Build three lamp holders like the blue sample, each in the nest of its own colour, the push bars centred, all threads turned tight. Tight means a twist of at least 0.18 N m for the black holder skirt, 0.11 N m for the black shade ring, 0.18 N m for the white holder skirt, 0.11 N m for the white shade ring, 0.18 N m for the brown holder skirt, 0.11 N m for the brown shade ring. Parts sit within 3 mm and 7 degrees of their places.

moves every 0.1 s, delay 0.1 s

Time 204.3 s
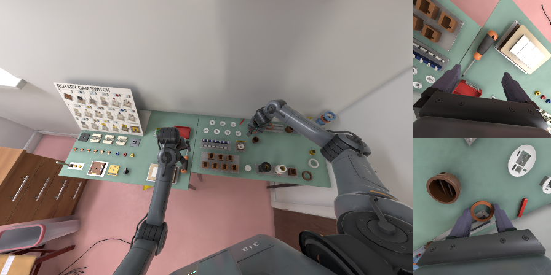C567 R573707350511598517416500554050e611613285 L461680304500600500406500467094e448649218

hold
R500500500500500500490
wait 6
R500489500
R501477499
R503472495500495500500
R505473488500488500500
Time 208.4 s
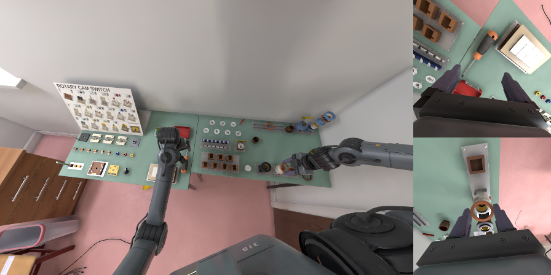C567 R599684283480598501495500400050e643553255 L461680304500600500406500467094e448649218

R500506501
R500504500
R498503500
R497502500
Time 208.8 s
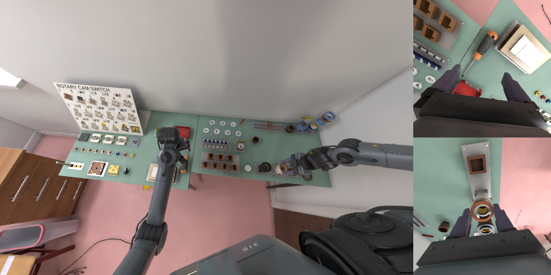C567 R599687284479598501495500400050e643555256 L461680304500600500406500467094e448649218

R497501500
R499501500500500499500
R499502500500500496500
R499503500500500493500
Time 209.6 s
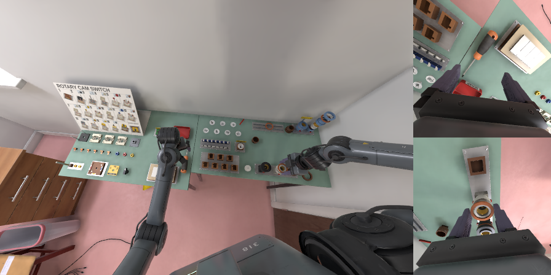C567 R600685285493600499495499400050e646559259 L463677305500600500405500468094e450646219

R499505500501500494500
hold
hold
R499499500
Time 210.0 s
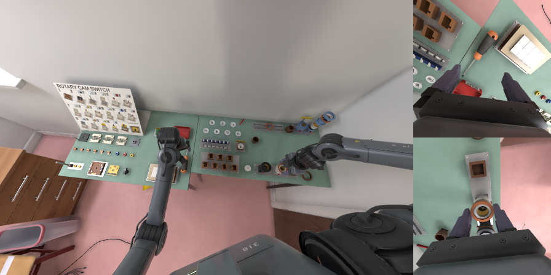C567 R601685285500600499495499400050e646561259 L464677305500600500405500468094e450646219

R499494500501500502500
R501493500501500507500
R502494500501500513500
R502496500501500516500
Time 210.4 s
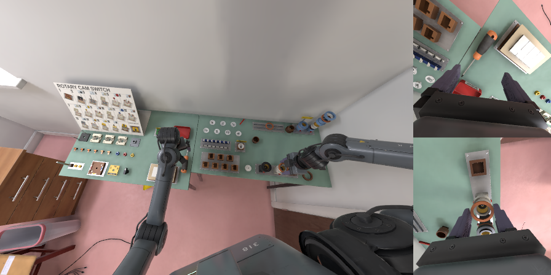C567 R598686284493600501495500400050e643557257 L461680304500600500406500467094e448649218

R502496500501500516500
R501497501501500510500
hold
R499500500
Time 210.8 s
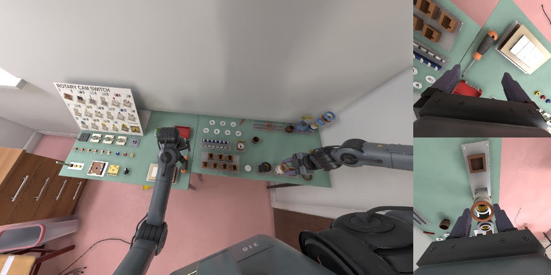C567 R599684284475597502495501400050e643552255 L461680304500600500406500467094e448649218

hold
hold
hold
hold
R501504499500500497500
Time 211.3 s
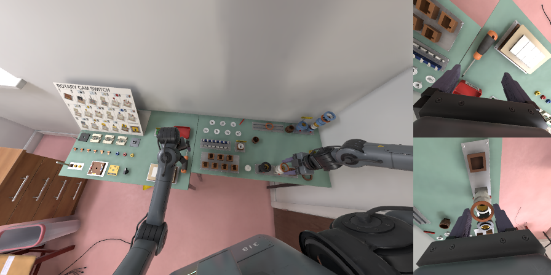C567 R599684284475597502495501400050e643552255 L461680304500600500406500467094e448649218

R501507499501500495500
R500506499
R499504499500500499500
R499502500
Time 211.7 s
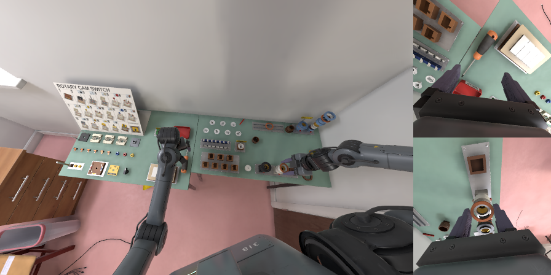C567 R599687283479598503495502400050e643554256 L461680303500600500406500467094e448649218

R497501501
R498501500
R499502500500500499500
R500502500500500496500
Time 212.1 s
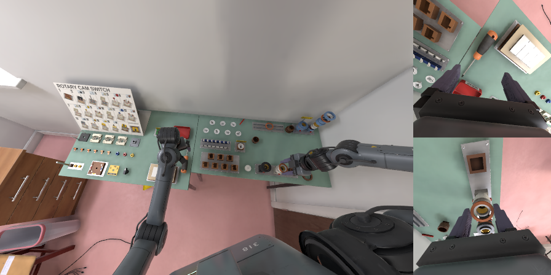C567 R601684284480598503495502400050e646553257 L463677305500600500405500468094e450646219

R499502500500500493500
R499502500499500491500
R500502500499500490500
R500502500499500491500
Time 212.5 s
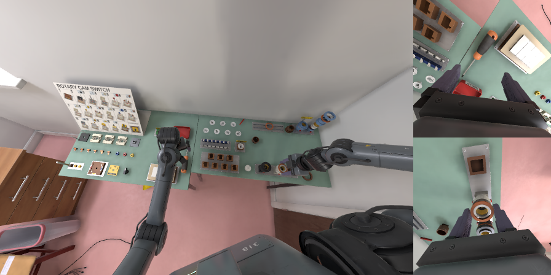C567 R598688284491600502495501400050e643560258 L461680304500600500406500467094e448649218

R501502500500500492500
R501501500500500495500
R500500500500500498500
hold
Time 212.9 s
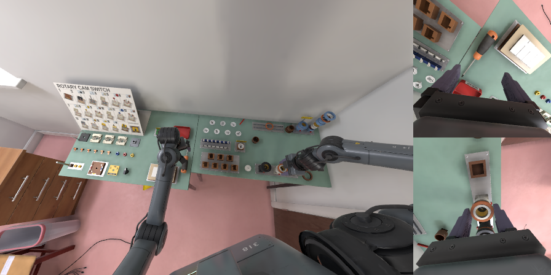C567 R601686284500600501495501400050e646561259 L463677305500600500405500468094e450646219

hold
R500504500
R501507500
R501508500
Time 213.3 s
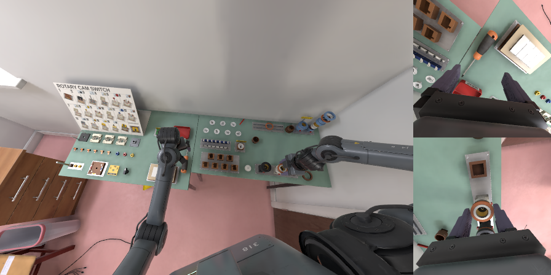C567 R598690284501600502496502400050e643565259 L461680304500600500406500467094e448649218

R500507500
hold
R500501500
hold
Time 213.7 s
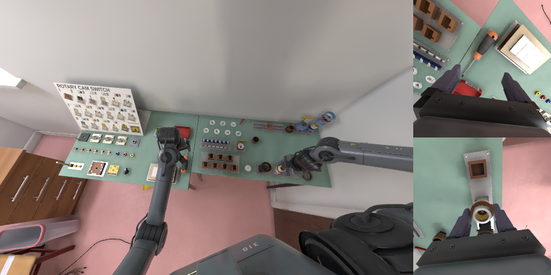C567 R598692284500600502496502400050e643567259 L461680304500600500406500467094e448649218

hold
R500500500500500500511
hold
hold
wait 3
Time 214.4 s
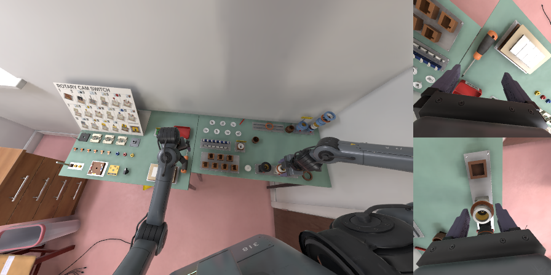C567 R598692284500600502496502400061e643567259 L461680304500600500406500467094e448649218

hold
hold
R500490500500500500506
R502480500500499500500
R510479502500493500500
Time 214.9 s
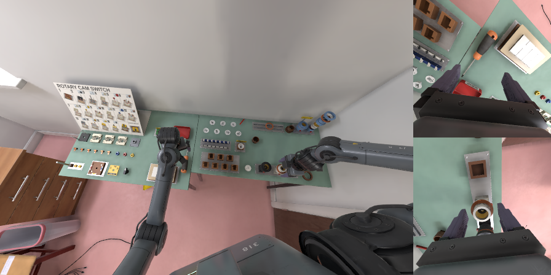C567 R599688284500600502496502400067e643563259 L461680304500600500406500467094e448649218

R519485504500486500500
R530497506500478500500
R539508507500471500500
R545513508500467500500
